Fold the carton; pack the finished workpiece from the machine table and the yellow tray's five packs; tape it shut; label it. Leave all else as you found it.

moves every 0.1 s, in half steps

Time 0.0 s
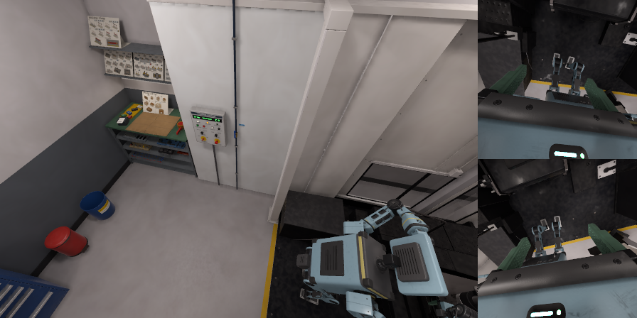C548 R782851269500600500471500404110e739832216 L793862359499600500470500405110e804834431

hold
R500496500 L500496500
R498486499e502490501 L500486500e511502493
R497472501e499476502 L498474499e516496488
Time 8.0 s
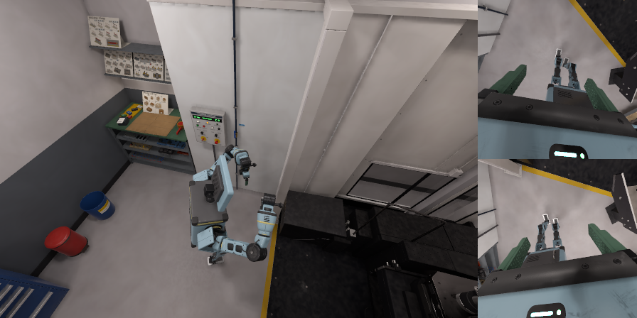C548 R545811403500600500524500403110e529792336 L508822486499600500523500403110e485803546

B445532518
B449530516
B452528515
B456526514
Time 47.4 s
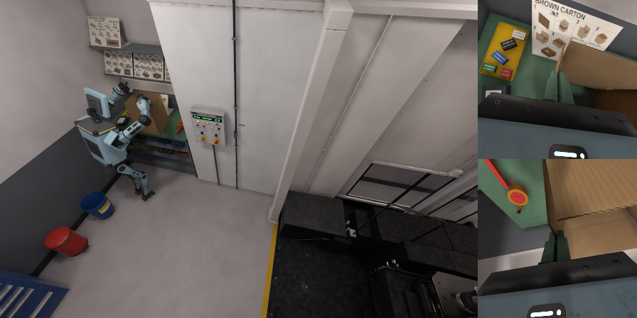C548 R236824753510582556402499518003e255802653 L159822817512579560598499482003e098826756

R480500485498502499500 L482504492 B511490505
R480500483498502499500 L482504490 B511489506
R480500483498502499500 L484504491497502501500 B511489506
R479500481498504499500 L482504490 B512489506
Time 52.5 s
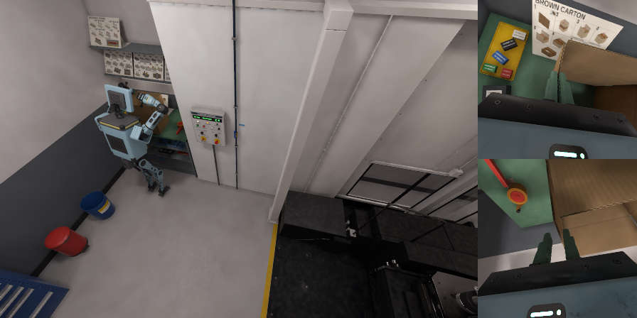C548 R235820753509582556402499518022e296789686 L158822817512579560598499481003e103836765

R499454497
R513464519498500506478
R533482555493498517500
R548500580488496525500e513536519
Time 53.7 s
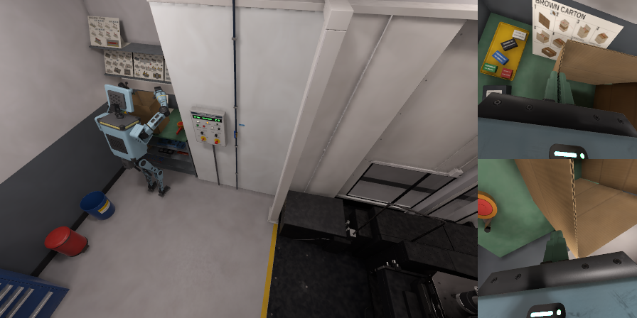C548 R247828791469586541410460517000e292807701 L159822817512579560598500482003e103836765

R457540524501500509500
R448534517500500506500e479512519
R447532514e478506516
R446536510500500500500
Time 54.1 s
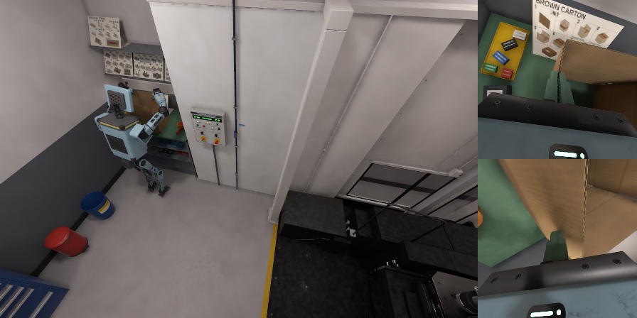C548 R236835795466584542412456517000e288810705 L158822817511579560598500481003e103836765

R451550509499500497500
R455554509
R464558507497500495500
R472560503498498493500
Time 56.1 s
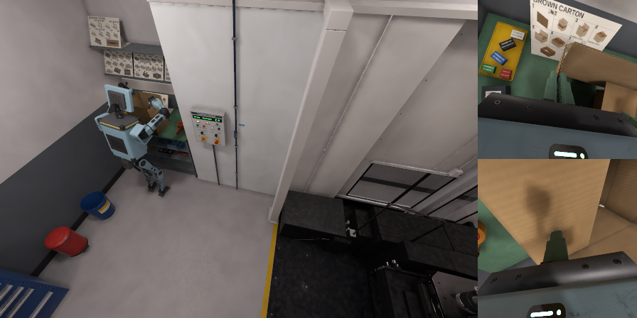C548 R224858786476588541407466517000e289817707 L159823817513579560598499480004e103837765

hold
R502514492
R501514492
R500514485
R499514479
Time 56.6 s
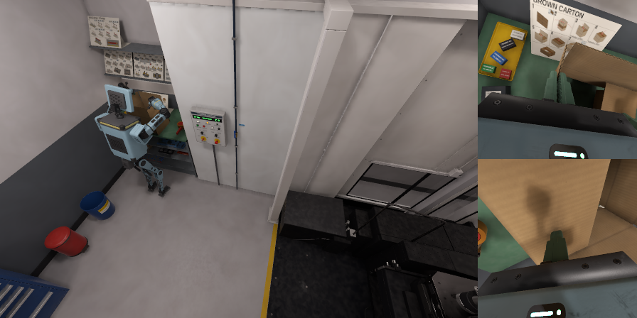C548 R224858786476588541407467517000e289817707 L159822817513579560598499480005e103836765

R499514483
hold
hold
R499514485
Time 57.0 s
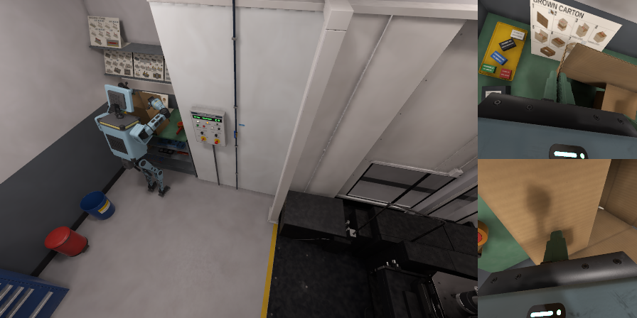C548 R224858784476588541407467517000e290816706 L159822817513579560598499480005e103836765

R499514479
R499514483
hold
hold
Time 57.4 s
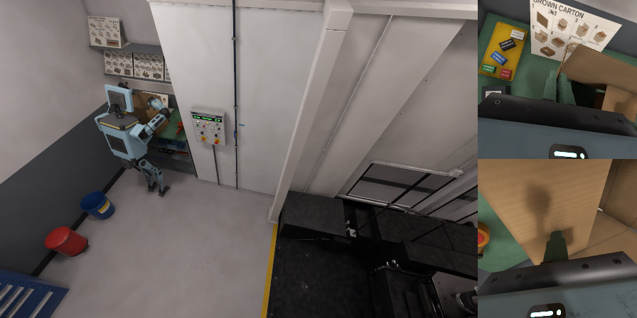C548 R223858782476588541407467517000e291816705 L159822817513579560598499480006e103836765

R503512503
R507512511
R511508518
R512506521e490498505
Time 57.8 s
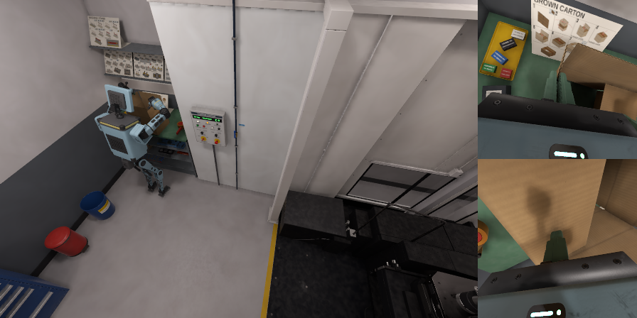C548 R224858785476588540407467517000e289817706 L159822817512580559598499480005e103836765

R512506521
R512506521
R512508521
R512510521
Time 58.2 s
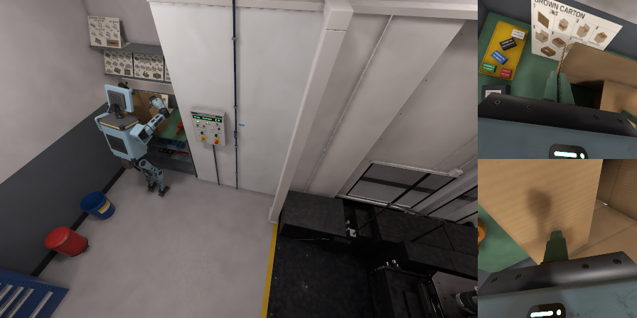C548 R226859789476589540407467517000e287817708 L159822817512579559598499481004e103836765

R510514516
R509516511
hold
R505510504
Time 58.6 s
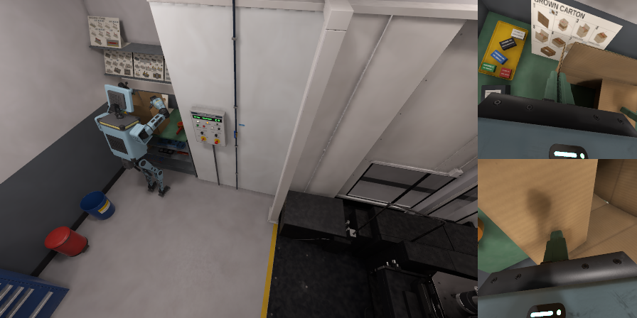C548 R227860791476589539407467517000e286818709 L159822817513579559598499481004e103836765

hold
hold
L497498501501498503518
L497500501
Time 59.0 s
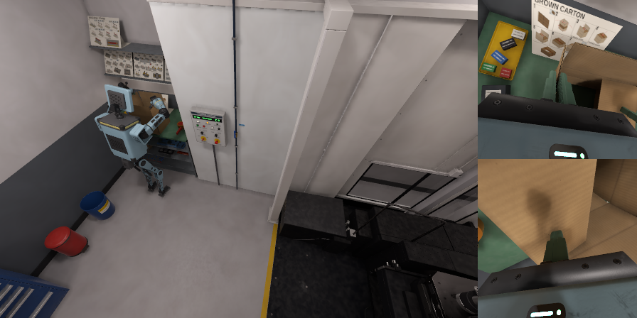C548 R227860792476589540407467517000e286818709 L158822817512579560598499481015e103836765

hold
R506506502
hold
hold
hold
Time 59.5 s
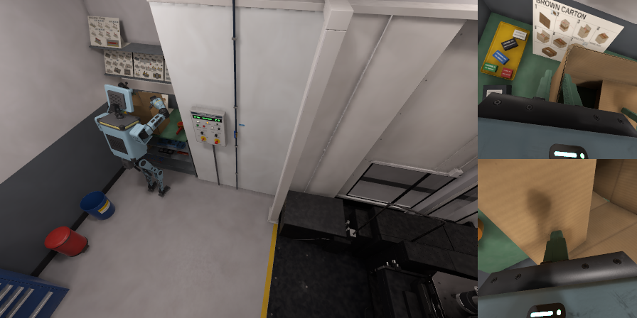C548 R226860792476589539407467517000e286818709 L158822817511579560598500482022e103836765

L501488503
L501468503e502470501
L502456501e500456500
L500452500500500500478e501454498
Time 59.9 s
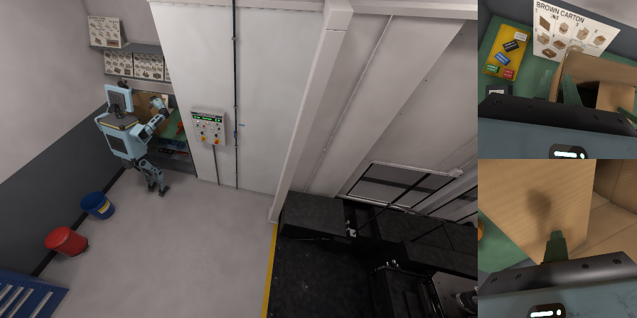C548 R226860792476589539407467517000e286818709 L158816817511579560598500482022e104830765

L490468497492502493500e487464494
L472486489480506483500e461474485
L461506483474508477500e443486480
L462514480472508476500e440492477
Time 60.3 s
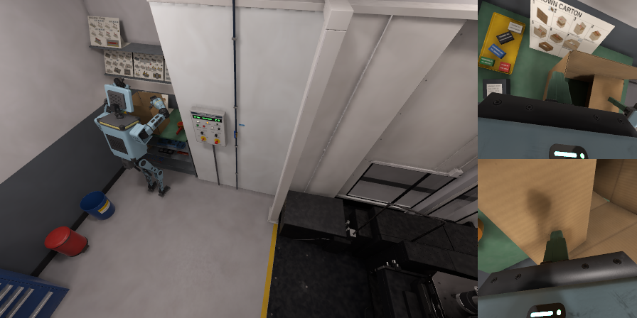C548 R227860792476589540407467517000e286818709 L153812815521584550597488479000e097824763

L473526479472508476500e444502478
L483538480474506477500e447512477
L498552480478506478500e456526480
L512558481481504479500e466536483
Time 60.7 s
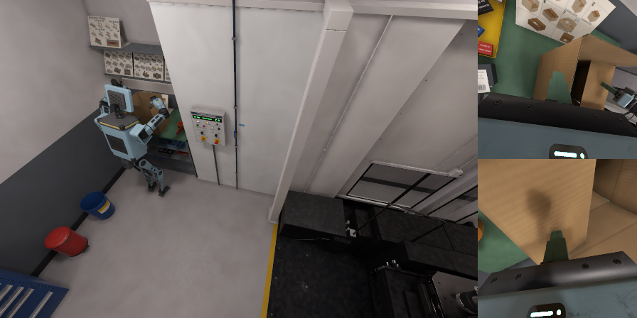C548 R226860792476589540407467517000e286818709 L149820810538587532592467479000e086827758

L529560482487504483500
L543552484491502489500
L553542486496502492500
L559536487
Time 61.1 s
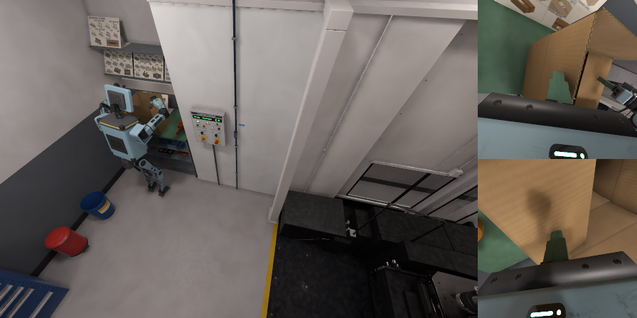C548 R226860792476589539407467517000e286818709 L156830807546585525588458480000e084834757

L558536489
L556542491499500502500
L549554491499500504500
L542560493501500504500
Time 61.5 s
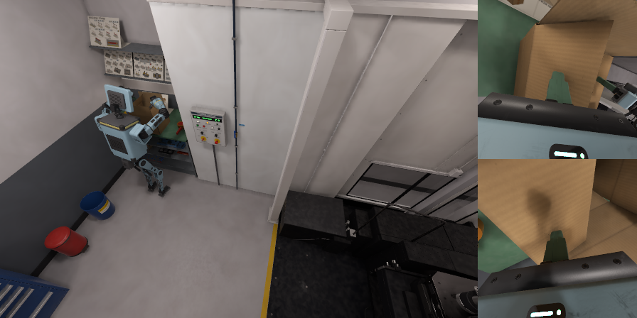C548 R227860792476589540407467517000e286818709 L168839804547585525588457480000e088838759

L533560496500500506500
L523558499499500508500
L512558502501500509500
L504554506501500511500
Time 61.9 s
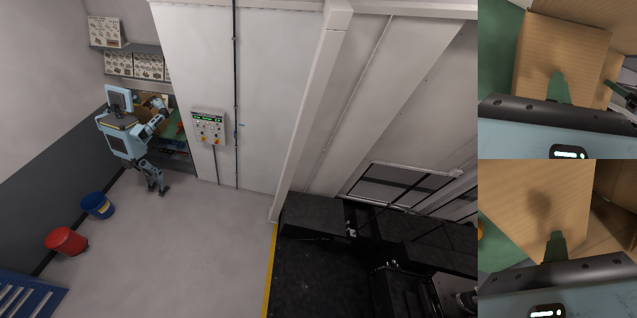C548 R227860792476589540407467517000e286818709 L174848803544586525589460480000e090842759

L498550512501500511500
L496548518502500513500
L494538519
hold
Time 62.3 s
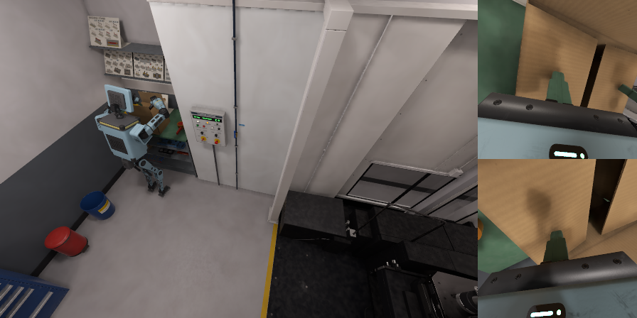C548 R227860792476588540407467517000e286819709 L175858804539588526592466479000e091844760

L493510508
hold
hold
R510520489495504488500 L480522508504498514500
R517536478494506479500 L467540512505498523500e492494498
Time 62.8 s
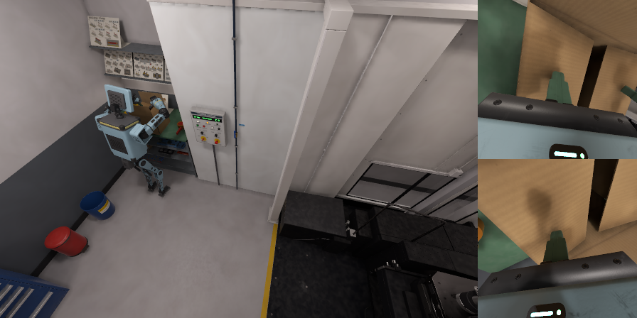C548 R227861792476589540407467517000e286818709 L175859805538589526592467479000e091845760

R524542476493506475500 L458544514506500527500
R533538481492504472500 L453540516507498530500
R543532484491502470500 L449534515507498532500
R544526487492502472500 L454524512506498527500
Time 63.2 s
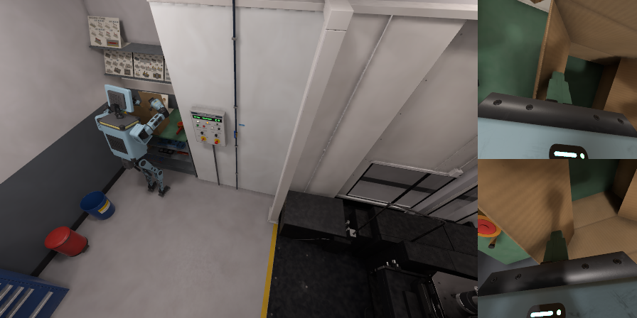C548 R230868787493593537403485521000e285817709 L168867806521593530596485478000e090844759

R509500497498502493500 L492498506502498507500
R470474507502502513500e491490501 L530476497498498487500
R457452516504502520500 L544456493497500478500
R464444520504500520500 L537444491496500480500
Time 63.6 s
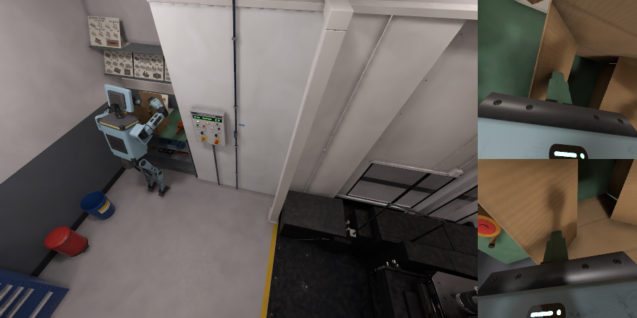C548 R229866788493593536404485521000e283815710 L169866806522593530596484478000e092843760

R477442524505500518500 L524442491497500484500
R492438531504500514500 L514438490498500487500
R503436537503500511500 L506438489497500489500
R505444535501500509500 L501444492497500491500
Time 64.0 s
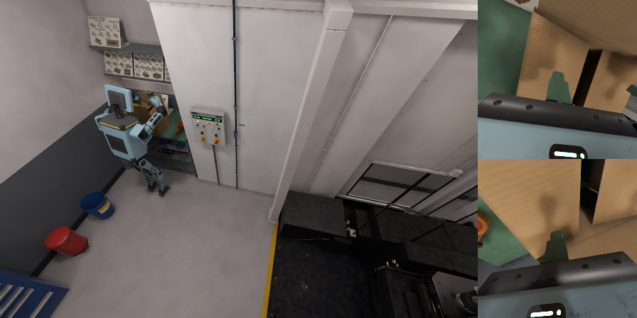C548 R225851795481590539406472521000e279813711 L174851804534590528593472479000e094840761

R505466523503500505500 L499466496
R501490509501500503500 L501488498501500498500
hold
hold
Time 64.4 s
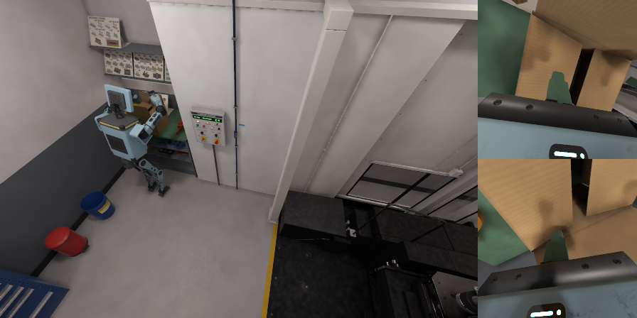C548 R226847798479589539407469521000e277812712 L174846803536589527593469479000e094838762

R503478470503504503500e532480479 L496478501504514499540
R509456440506508508500 L494456500508530501540
R512446424507508511500 L494446498512536502540
R509448425506506513500 L496450499512536502540
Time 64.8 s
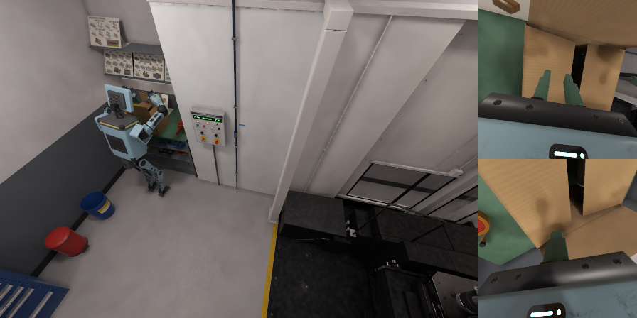C548 R227840787477587544410464524000e287808705 L173839803540588526588471461033e094836762

R509450427506508513500 L494450500510536501540
R508450429506508513500 L493450502510536501540
R507450427506508513500e546480448 L495450503512536502540
R504452428506508513500e540478448 L499454502511536504534
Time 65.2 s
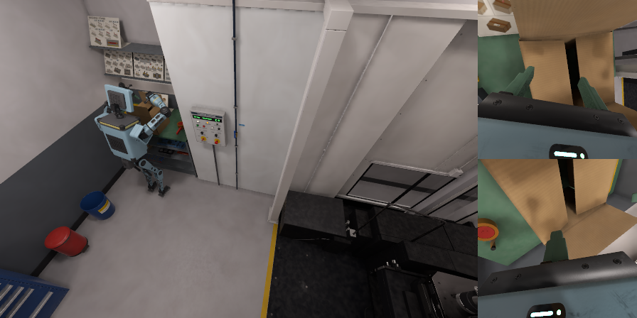C548 R229830774472582550414455526000e299804694 L172829803545587522576476439083e095831763

R495456429506508513500 L506458506510536501500
R484464432508508515500 L513466513510536501500
R470468436510510516500 L520472521512536502500
R461474439509510518500 L529476526512536502500
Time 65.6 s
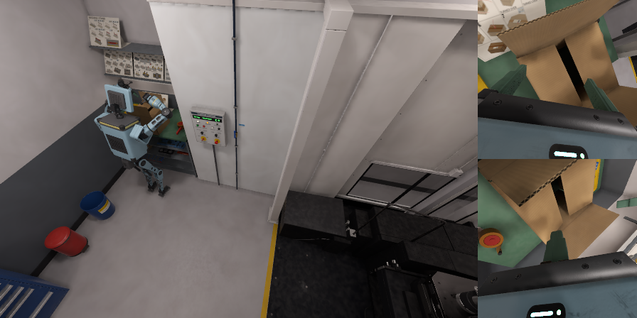C548 R226820757467575558423444529000e305801685 L174819806550585515553484417110e101826764

R453476439510510520500 L536484531512536502500
R450480440510512520500e505478478 L540486532512536502500
R448480439512512521500 L540486532512536502500
R448482441511512518500 L538488531512534502500
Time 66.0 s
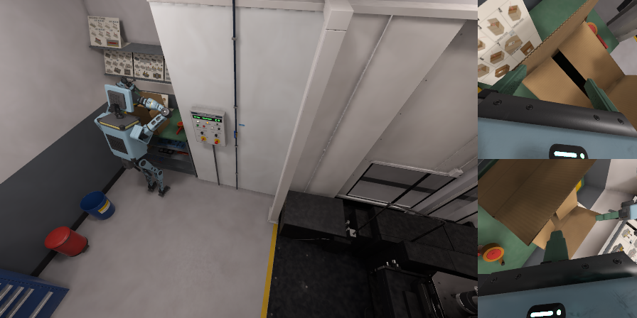C548 R215815744463564568435430530000e306797680 L182816812552585508529492405110e113821767

R446490447511510518500 L540496527512532502500
R445504461510508516500 L539508523510528501500
R443526482508506513500 L538528512506520500500
R445544501506504508500 L535544501504512499500
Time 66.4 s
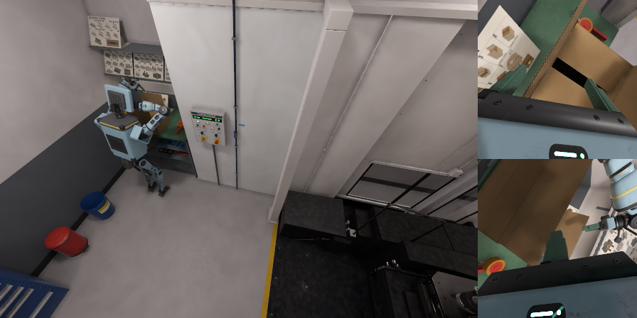C548 R204816735461553575445421528000e301792684 L191817817553585503508499400110e123818767

R450556520504502506500 L528556492e488538505
R458556533 L519554481
R472546541 L508546469
R487532548498500499500 L502534463
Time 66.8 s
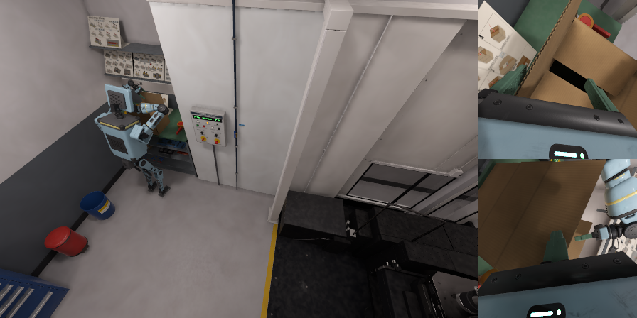C548 R195827742460551576448419527000e293797695 L195829813553585503506500400110e120827768

R500522552496500499500e493516515 L495520456500500500500
R509518557495500496500e499512508 L490512453
R515520559493500496500e499514508 L490506459
R516526562491500495500 L492506466
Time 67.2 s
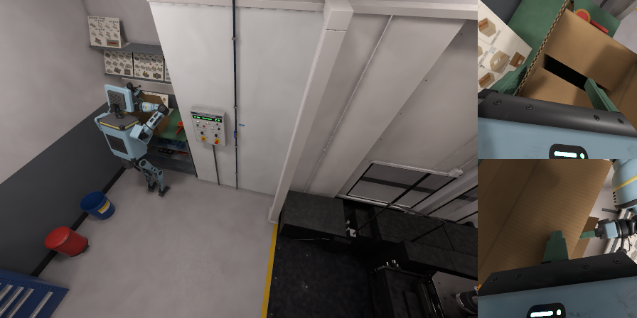C548 R195831753461555574446421529000e292800697 L193832804553585504507501400110e113832767

R518532562487502494500 L494506473
R517538558486502491500 L496504480
R514544553486500491500 L497506482
R514548549484500491500 L496506480
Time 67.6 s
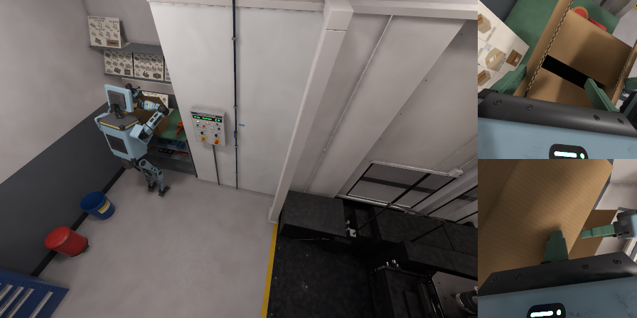C548 R198838763464563569442427537000e290803701 L192833800553585504507501400110e110834767

R512554542482502490500 L495510475
R510558535482502490500 L495516471
R508558528484500491500 L493528462
R508550521486500491500e482512515 L491536457
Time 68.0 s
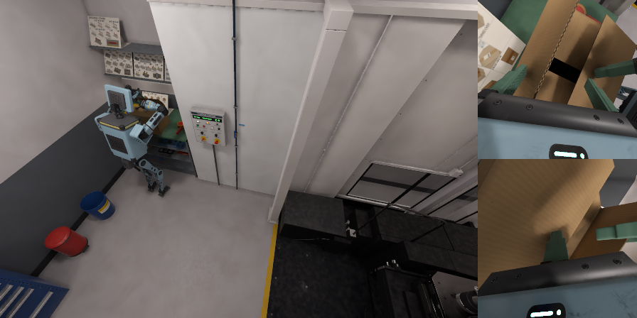C548 R200850771469574560438437546000e286807705 L191835795553585504506501400110e106837766

R506538513489502494500 L490546459
R504524508495502496500 L489552463497500501500
L491558470
L491558476
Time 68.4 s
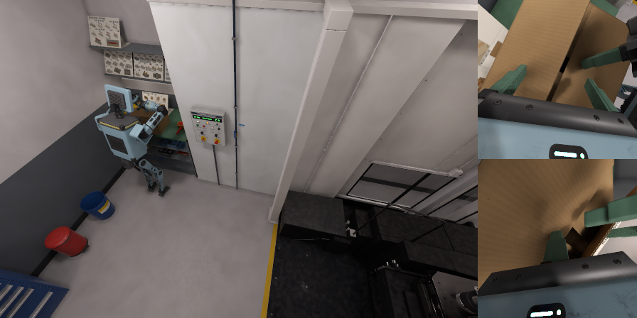C548 R201856773471579555436442550000e284809707 L189846786553584504506502400110e099844763

L493558481
L495554484
L495536490
R501502503
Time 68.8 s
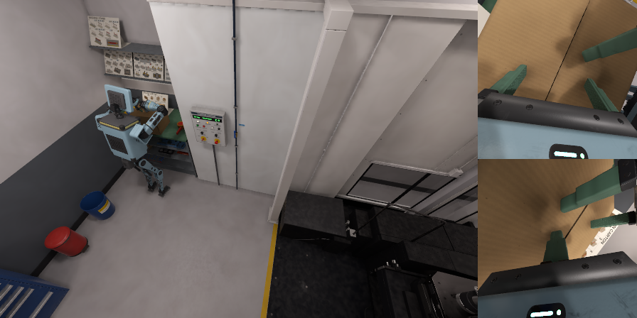C548 R201856773471579555436442550000e284809707 L188855782554584504506501400110e095848761

hold
L499514502
R501496503 L499508504
R497468491509500505500 L502480513
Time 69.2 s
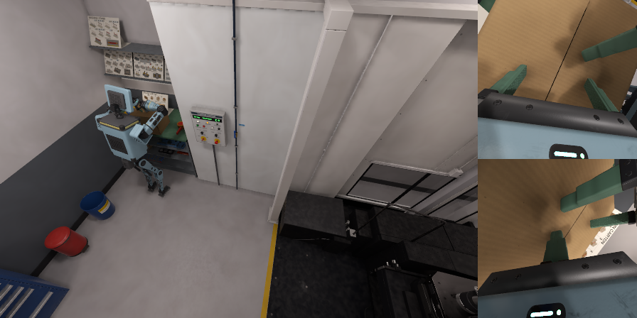C548 R201856773471579555436442550000e284809707 L188855782554584503506500400110e095848761

R493434477518500510500 L506446527
R490418459522500511500 L509426538
R489418450522500511500 L512422546
R485420443518500508500e516458469 L515424557
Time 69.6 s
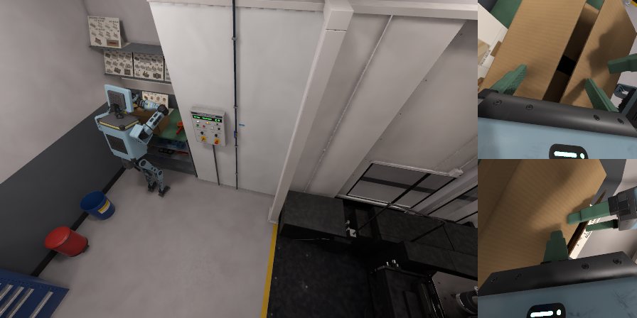C548 R199840766466567566441430540000e289803702 L190841789553585503506500400110e103841765

R483424442513500506500e510454470 L516428562e550442516
R489454463507498504500 L511454539
R496484486 L504482514
hold
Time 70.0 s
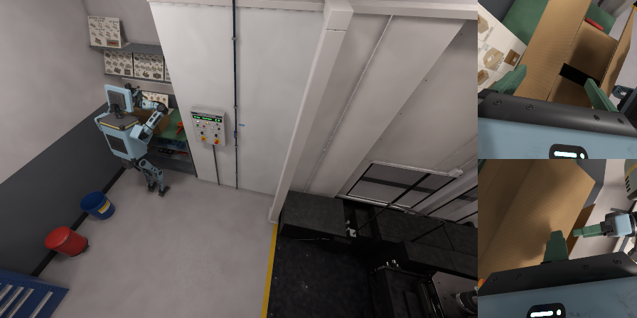C548 R197830757463561570443426535000e291797697 L192831797553585503506500400110e110833767

L499500502
hold
hold
R542504482497500489540
